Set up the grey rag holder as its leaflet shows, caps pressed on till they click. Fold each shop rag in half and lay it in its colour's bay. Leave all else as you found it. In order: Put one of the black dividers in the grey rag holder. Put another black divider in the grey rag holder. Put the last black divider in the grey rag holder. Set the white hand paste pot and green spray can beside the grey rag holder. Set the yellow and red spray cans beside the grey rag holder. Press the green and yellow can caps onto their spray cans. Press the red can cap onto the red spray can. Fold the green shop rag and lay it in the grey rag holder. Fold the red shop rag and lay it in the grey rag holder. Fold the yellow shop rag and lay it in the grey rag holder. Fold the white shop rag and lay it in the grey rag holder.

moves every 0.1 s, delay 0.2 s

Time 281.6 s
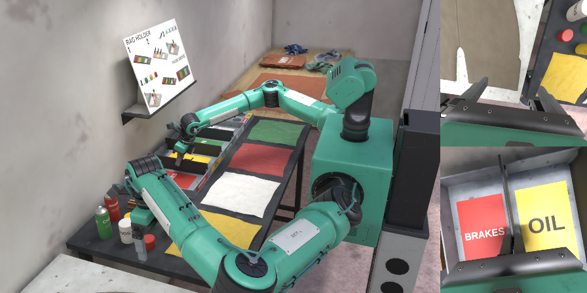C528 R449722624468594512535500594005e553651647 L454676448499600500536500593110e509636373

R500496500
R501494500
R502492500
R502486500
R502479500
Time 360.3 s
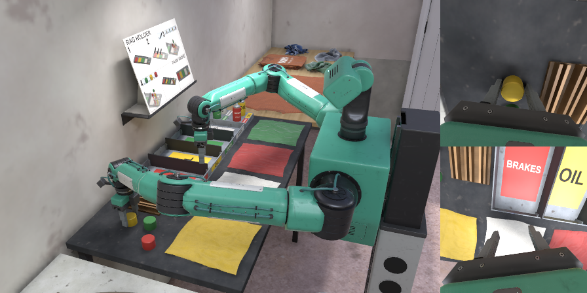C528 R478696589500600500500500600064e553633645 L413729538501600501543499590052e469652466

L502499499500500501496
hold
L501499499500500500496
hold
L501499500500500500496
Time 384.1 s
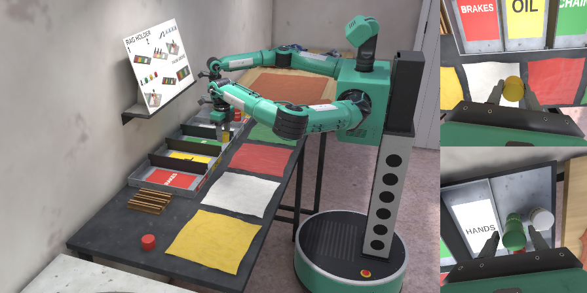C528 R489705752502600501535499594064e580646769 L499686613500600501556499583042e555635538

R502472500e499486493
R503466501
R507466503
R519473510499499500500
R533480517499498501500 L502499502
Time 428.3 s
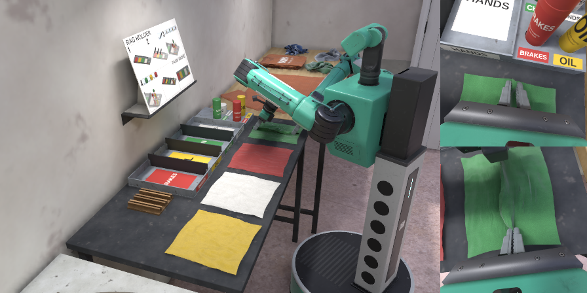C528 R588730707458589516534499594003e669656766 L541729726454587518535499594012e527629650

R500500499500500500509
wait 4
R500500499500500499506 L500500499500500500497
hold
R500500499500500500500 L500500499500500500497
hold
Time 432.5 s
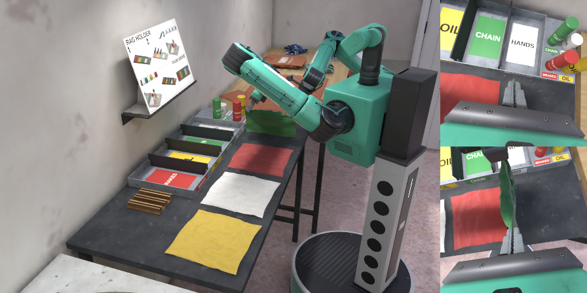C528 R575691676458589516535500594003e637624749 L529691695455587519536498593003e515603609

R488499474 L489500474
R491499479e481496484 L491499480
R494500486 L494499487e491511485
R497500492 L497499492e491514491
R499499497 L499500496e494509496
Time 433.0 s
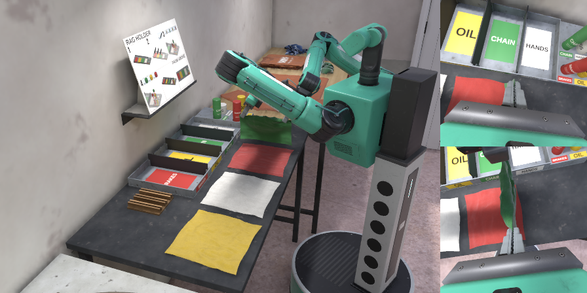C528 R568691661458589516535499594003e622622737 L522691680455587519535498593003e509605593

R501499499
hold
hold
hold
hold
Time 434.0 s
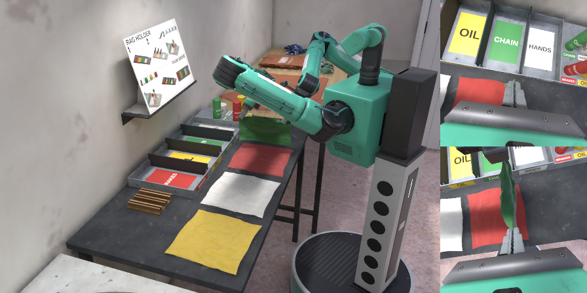C528 R567691659458589516535500594003e620622735 L521691677454587519535498594003e507608590

hold
hold
hold
hold
hold
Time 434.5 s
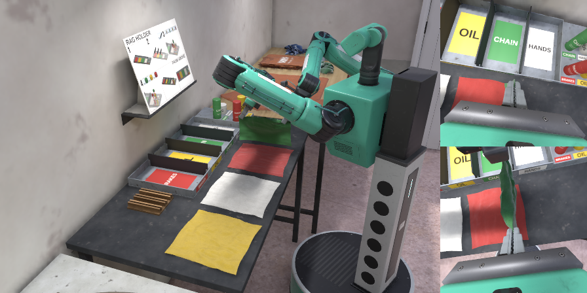C528 R567691659458589516535500594003e620622736 L521691678454587519535498594003e507608590

hold
hold
hold
hold
hold
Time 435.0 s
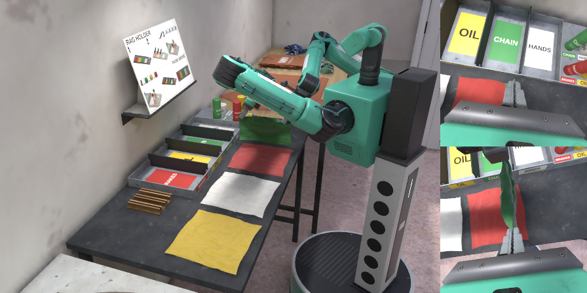C528 R567691659458589516535500594003e620622736 L521691678454587519535498594003e507608590

hold
hold
L501499500
R499500503 L499499503
R497500507 L496499507
R493499513 L493499513500500501500
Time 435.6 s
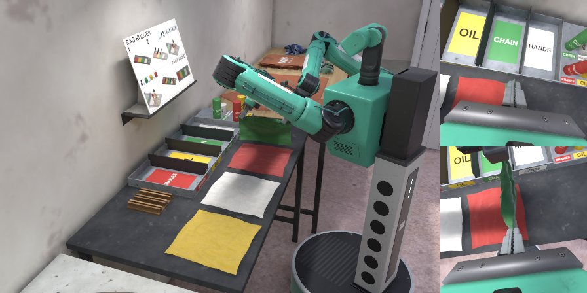C528 R567691659458589516535500594003e620622736 L521691678454587519535498594003e507608590

R489499519500500501500 L489499518500500502500
R484499525501500502500 L484499525501500502500
R481500530 L480499530501500502500e502504519
R478500532501500501500 L478499532501500503500e503504521
R477499532500500502500 L476498532501500503500e502506521
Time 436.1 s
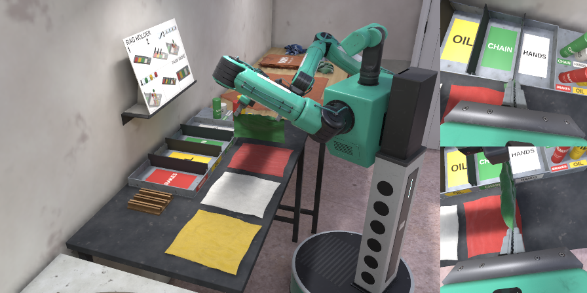C528 R560692669457589516534499594003e624624740 L514691687453586519535499594003e507610595

R474499529501500502500 L473500529502501503500e501508518
R472500526501500502500 L471501525502501503500e500509516
R469500521501500502500 L469502520502500504500e499510513
R467499518501500503500 L467503518502500504500e497513511
R466500516 L466504517502500504500e492522508
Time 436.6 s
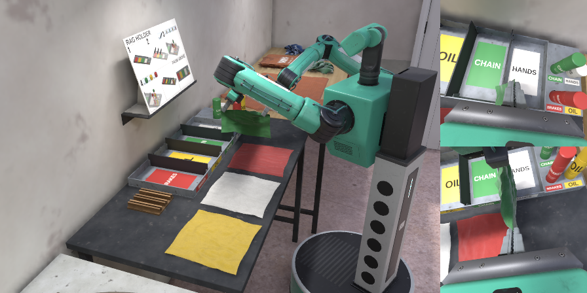C528 R545692684455587517534500594003e628628745 L498692702449584520536499593003e508613605

R466500515501500502500 L466505515502500504500e491525507
R467500514501500502500 L466505514502500504500
R468500513 L467503514501500504500
R470500512500500502500 L470502513501500503500
R471501512 L472503513
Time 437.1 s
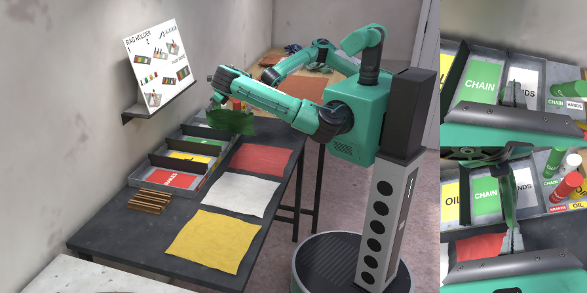C528 R526693692452586518534499594003e623632742 L479695710443579522535499594003e504622609

R473501511 L473504512e501511512
R474501510 L474503511e502510513
R477500508 L477503509e501512512
R480500507 L480502509501500501500e501512512
R485500505 L486501507
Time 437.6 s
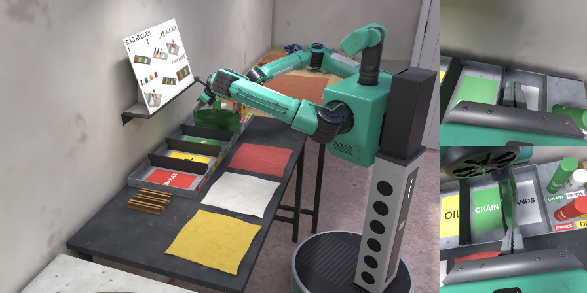C528 R509694699451585518534500594003e616636737 L463697716442579523535499594003e504627614

R491500503 L492500504
R497499500 L497499501
L500498500
hold
hold
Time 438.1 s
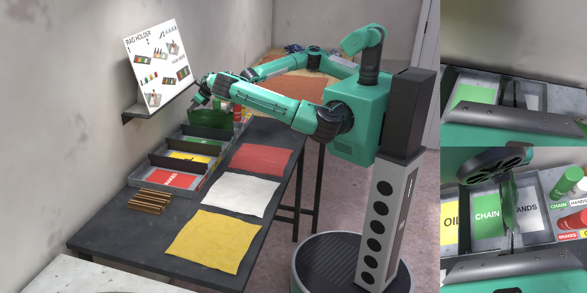C528 R503694701451585518534500594003e612638734 L457699719442578523535498594003e504631617

hold
hold
hold
R502498499
hold
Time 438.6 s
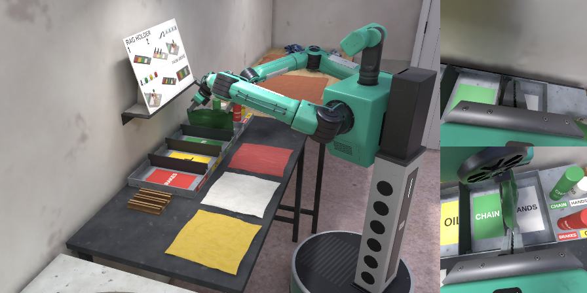C528 R503694700450585518534500594003e612638734 L457698719442578523535498594003e504631617

hold
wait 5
R501501497 L500499497
R500503494500501499500 L498499494499500500500
R497506490 L496500489
R496509486499500498500 L495500486500500499500
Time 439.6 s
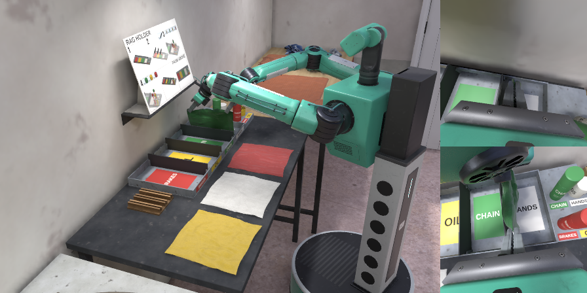C528 R503695700450585518534500594003e612638734 L457698718442578523535499594003e504631616

R495511484 L495501485
R495510484499500498500 L494502484500500499500
R495509483 L494505483499500499500e496502490
R495509482500500499500 L494507482e496502490
R495511482 L495509483499500499500e495506490
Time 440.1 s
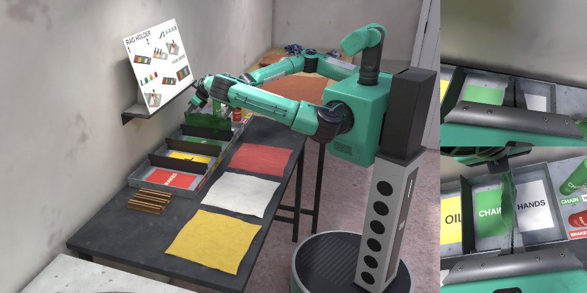C528 R500700693453587517535500594003e607641728 L453700711443579523535498594003e502631610

R495512483499500499500 L495511483e495507490
R495514485 L495514485499500498500e496508492
R496515487 L495515486499500498500
R497516488500500499500 L497517488499500497500e494517494
R497517488 L497518489499500497500e493522493
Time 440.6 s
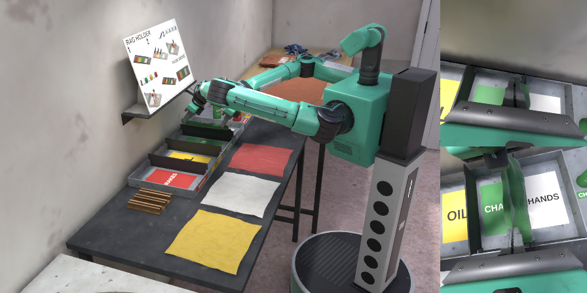C528 R497707684455588517535500594003e601645722 L450706702445581522535499594003e499633603

R497519489500500499500 L497519489499500497500
R497518490499500499500 L497518489499500497500
R497517489 L497516489499500497500
R497515488 L497515489498500498500
R497512488500500500500 L496512488498500498500
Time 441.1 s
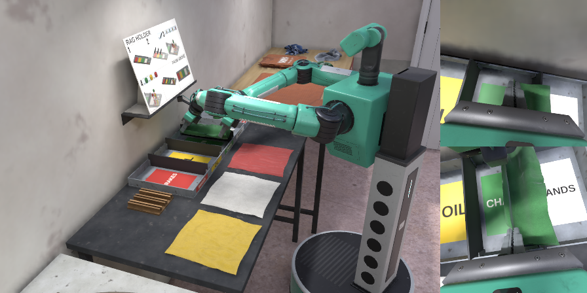C528 R495717677457589516535499594003e597651716 L448716696450584520535498594003e497640598

R497509487500500499500 L496509487499500497500
R496505487 L496505487
R496502487 L496502487499500498500
R497502488 L497501487
R497502489 L497501488499500499500
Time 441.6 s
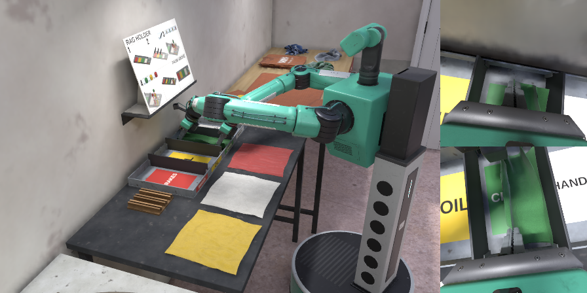C528 R492723671458589516535499594003e593655709 L445722689454587519535498594003e495644594

R497501490 L497502490499500499500
R498500492 L498501492e500500499
R500500495 L500500496500500499500
L501498499
hold
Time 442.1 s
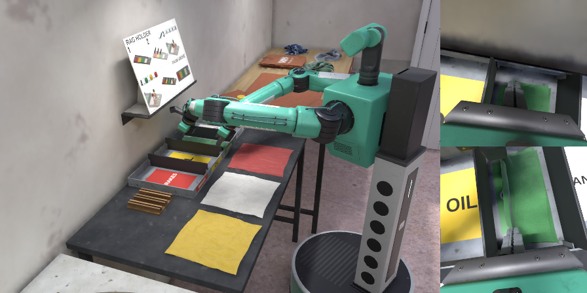C528 R490725665458589516535499594003e591656704 L443724683456588517535499594003e495644590

hold
hold
hold
R501498500500500500523 L501498500500500500523
R501497500 L501497499
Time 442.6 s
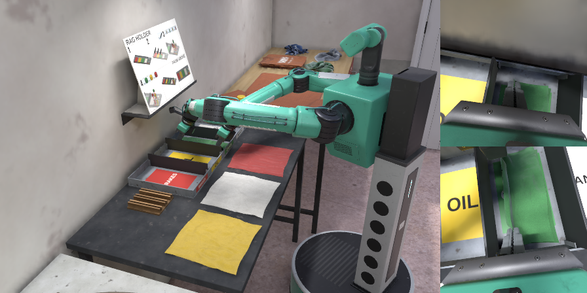C528 R490725664458589516535499594003e591657704 L443724683457589517535499594003e495644590

hold
R502496499 L502496499
R502493499 L502493499500500501500
R502489499 L502489499
R503484498 L503483498500500502500
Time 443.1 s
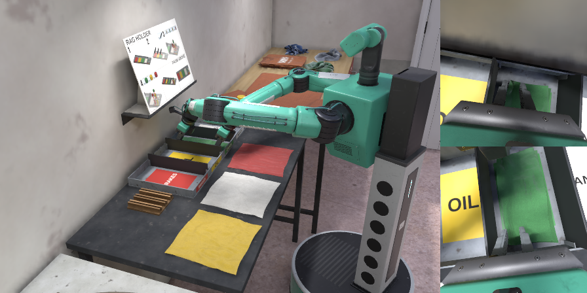C528 R490724664458589516535499594026e591656704 L443723683457589517535499594026e495644589

R506479497 L506478497501500502500
R514475494 L514475494
R523475490 L523476490501500501500e501487486
R532478488 L532478488500500501500e502486483
R537481487 L537481486e502488483
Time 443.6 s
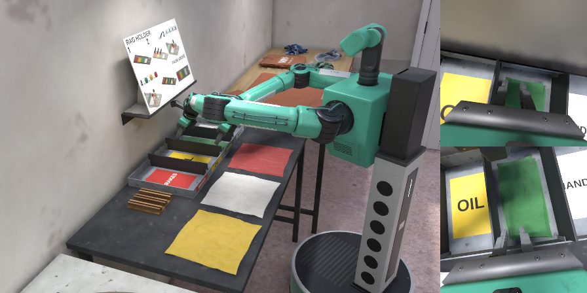C528 R492715663458589516535499594026e592650706 L446714681455587518535499594026e495640585

R535483487 L536483487
R531486488 L531486489
R523491491 L522491492
R514493495 L514493495
R507496498 L507496498
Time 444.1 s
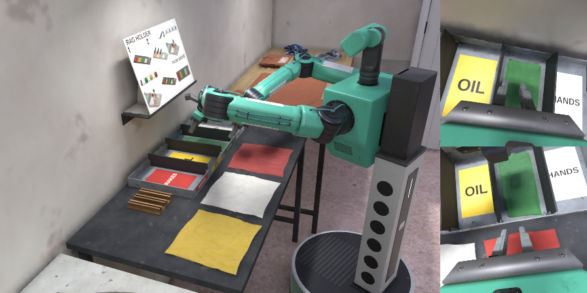C528 R510706657458589516535499594026e597641714 L463705676454587519536499593026e497634575

hold
hold
hold
R505500498500500500536 L506500498500500500536
R511501496 L511501496
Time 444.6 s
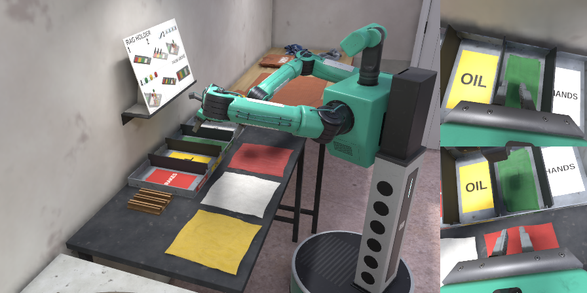C528 R513704656458589516535499594026e598639715 L466703674454587518535499593026e497633574

R520502493 L519501493
R527503490 L527502490e501497495
R534504487 L535504487
R539505485 L539505485
R541505484 L541506484
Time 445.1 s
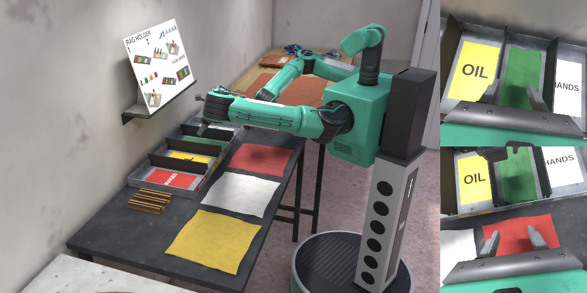C528 R522706653458589516535499594062e600638717 L475705671454587519535499593062e497633571

R541505485500500500500 L540506484500500500500
R541506485 L540506484e501499500
R541506484 L541505485
R541506485 L541505485
R539508485 L539507485
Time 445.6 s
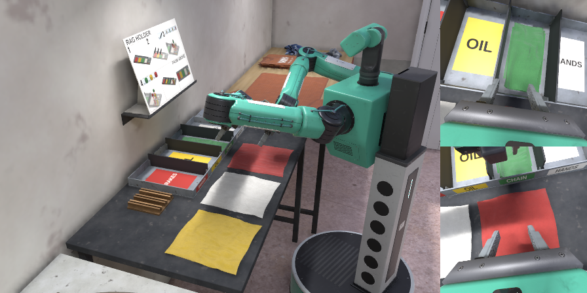C528 R544709645458589516535500594062e602636719 L497708663454587519535499593062e498633568

R533513487 L532513487
R526518490 L525519491e498505513
R516522494 L515522495e498506513
R508523497 L508522497500500501500
R503522499 L504522498
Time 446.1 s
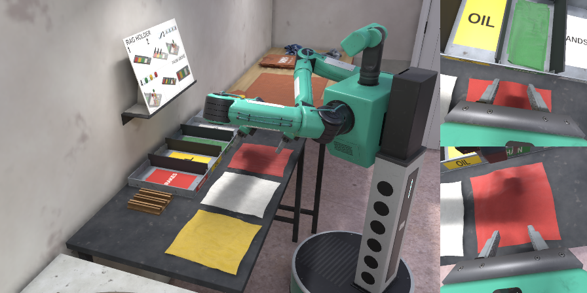C528 R561716639458589516535499594062e600637717 L514715658454587519536499593062e497635571

R501521500 L502520499500500500500e496518503
R502518500 L501517500e496522500
R502514500 L501514500
R501510500 L501509500
R501506500 L501505500
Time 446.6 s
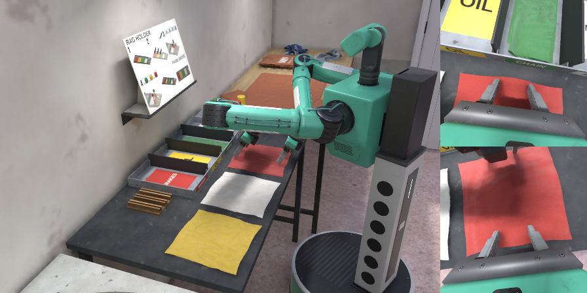C528 R563727639458589516535499594062e598644716 L515727657454587519535499594062e495643574

R501503500 L501503500
R501502500 L501503500
R501502500
hold
R501502500500500500500
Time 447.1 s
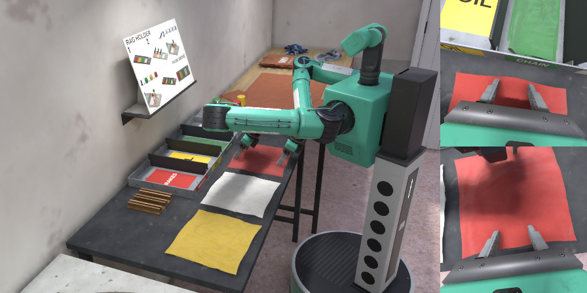C528 R563730639458589516535499594062e597646715 L515729657453586519535499594062e495645575

hold
R501502500500500500497 L501502500500500499497
hold
L501501500500500500497
R501502500500500499496
R501502500500500499509 L501501500500500500497
hold
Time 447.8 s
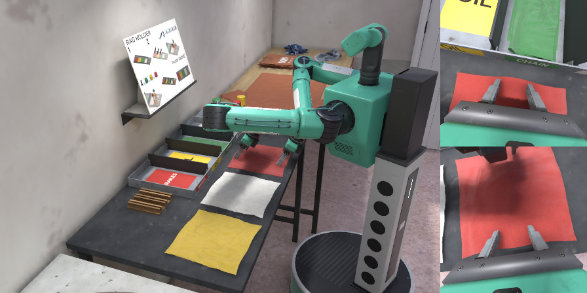C528 R563730639457589517535499594062e597646715 L515729657453586519535499594057e495645575

R501502500500500500509 L501501500500500499497
hold
L501501499500500500497
R501502500500500500509
L501501500500500500497
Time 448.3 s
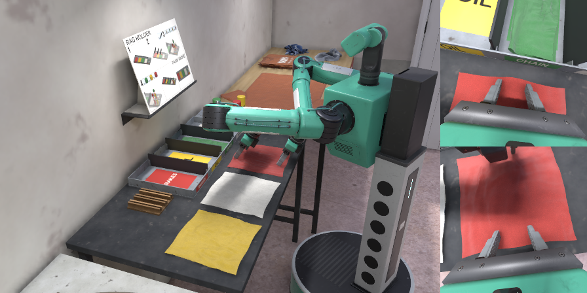C528 R562730639458589516535499594061e597646715 L515729657454587519535498594051e495645575

hold
L501501500500500499497
hold
L501501500500500500497
hold
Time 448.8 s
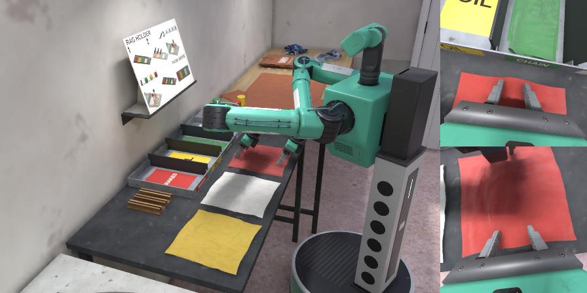C528 R562730639457589517535499594060e597646715 L515729657453586519535499594043e495645575

R501502500500500499509 L502501500500500500497
R501502500500500499506
L501501500500500500496
R502502501500500500506
L501501500500500499496
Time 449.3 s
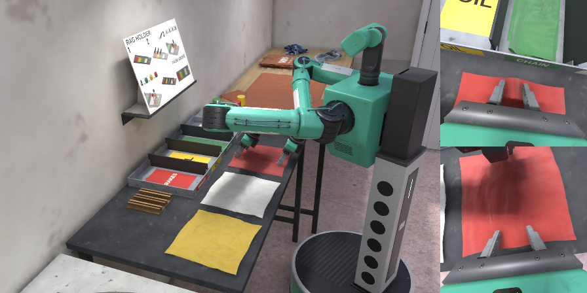C528 R562730639458589516535499594056e597646715 L515729657453586519535499594038e495645575

R501502501500500500506
L501501500500500500496
R501502500500500500506
L501501500500500500496
R501502500500500499506
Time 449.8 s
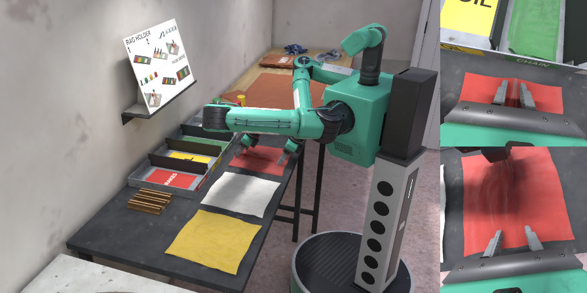C528 R562730639457589516535499594049e597646715 L515729657453586519535499594027e495645575

L501501500500500500496
R501502501500500500505
L501501500500500499495
R501502501500500500505
L501501500500500500495
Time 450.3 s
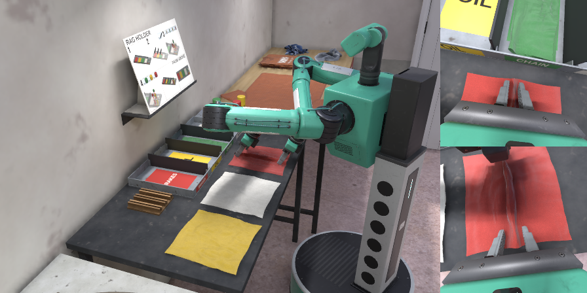C528 R562730639458589516534499594038e597646715 L515729657453586519535499594020e495645575

R501502500500500500505
L501502500499500500497
R501502500500500499505
L501502500500500499497
R501502501500500500505
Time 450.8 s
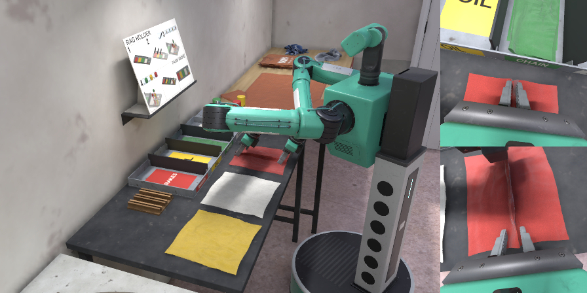C528 R562730639457589517534499594029e597646715 L515729657453586519535499594011e495645575

L500502500500500500497
R502502501500500500505
hold
R501502501500500499505
hold
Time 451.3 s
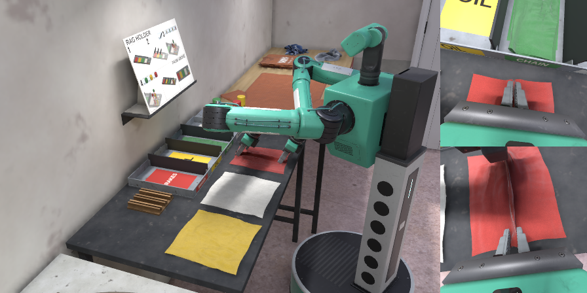C528 R562730639457589517534499594015e597646715 L515729657453586519536499593006e495645575

R502502500500500499505 L500502500500500500505
hold
R502502500500500500505
hold
R501502500499500499505
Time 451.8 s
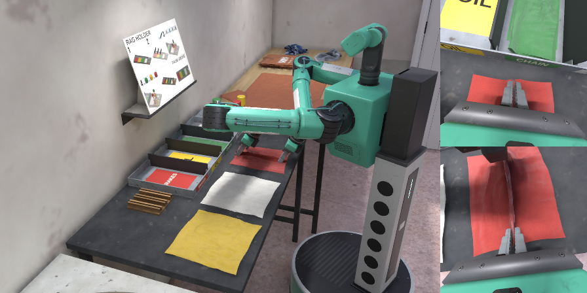C528 R562730639457589517534499594008e597646715 L515729657453586519536499593006e495645575

hold
R501502500500500500505
hold
hold
R501500500 L500500500
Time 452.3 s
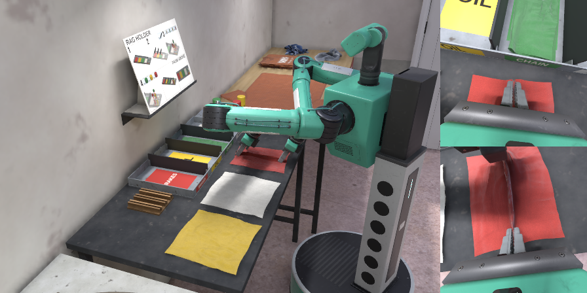C528 R562730639457589517535499594004e597646715 L515729657453586519536499593006e495645575

R501496500 L500496500
R501490500499500499505 L500490500
R502484499499500500505 L501484500500500500505
R502478499 L502478500
R502474499 L502474500e503486496
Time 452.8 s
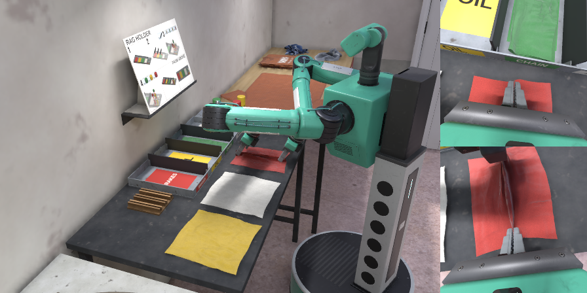C528 R562728639458589517535499594003e597644715 L515727657454587519536499593003e495645574

R502472500 L502473501
R502473500 L502473500
R501473500 L501473500
R501473499 L501473500
R501473499 L502473500e504486496
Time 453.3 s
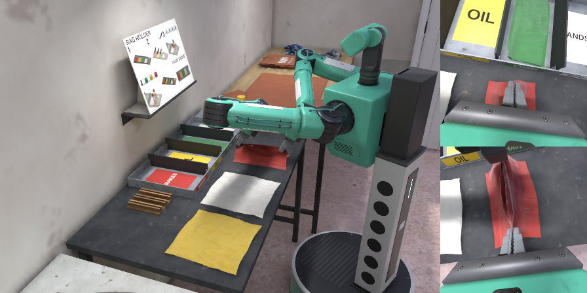C528 R563715639458589516535500594003e600637717 L515714657454587519536499593003e496638571

R502473499 L502473500
R502472500 L502473500
R501473500 L501474500
R501477500 L501477501500500500500
R501482500 L501481500
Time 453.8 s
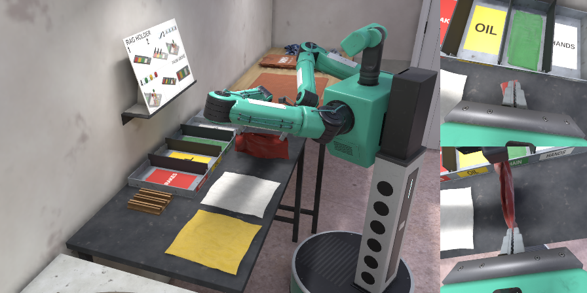C528 R563701639458589516535500594003e603629718 L516700657454587519536499593003e498632567

R501487500 L501486500
R501491500 L501492500
L502496500
L502498500500500500500
hold
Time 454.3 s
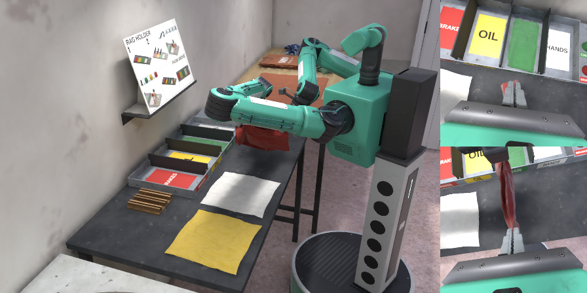C528 R562692639458589516535499594003e605625719 L516691657454587519536499593003e499629565

hold
R502499499 L501499500
hold
hold
hold
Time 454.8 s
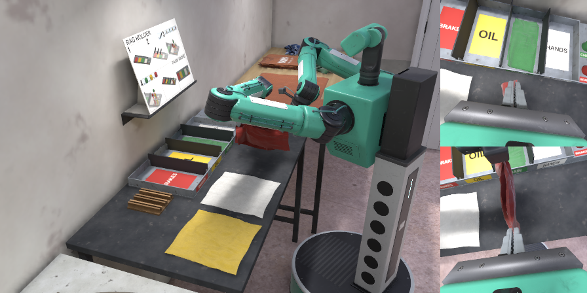C528 R562692639458589516535499594003e605625719 L516691657454587519536499593003e499629565

hold
hold
hold
hold
hold
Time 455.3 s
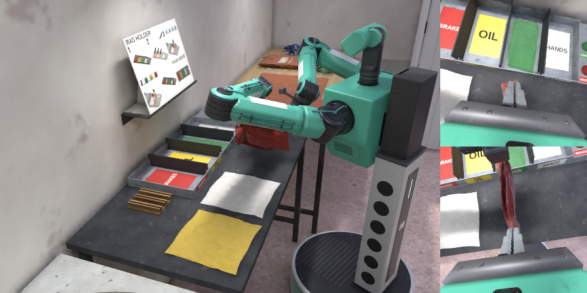C528 R562692639458589516535499594003e605625718 L516691657454587519536499593003e499629565

hold
hold
hold
B499501500
B497507500
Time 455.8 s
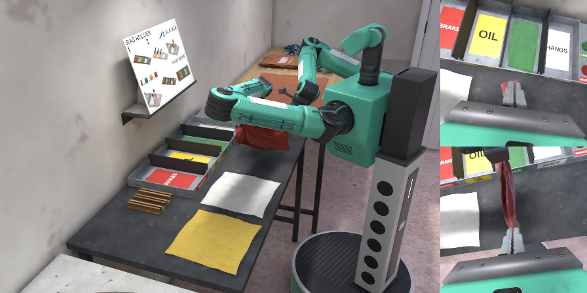C528 R562692639458589516535499594003e605625718 L516691657454587519536499593003e499629565

B492516500
B487526499
B483535499
B480543500
B476549500
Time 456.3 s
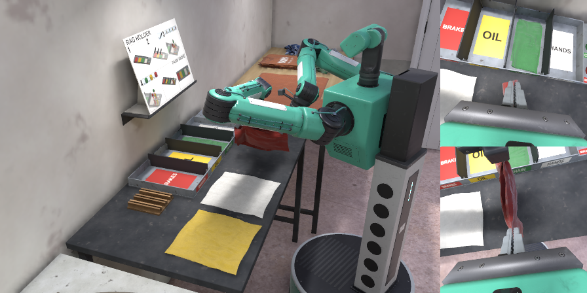C528 R560692633457589516535500594003e602625712 L514691651454587518536499593003e497629559

B474554499
B472558499
B471560500
B470561500
B471560500
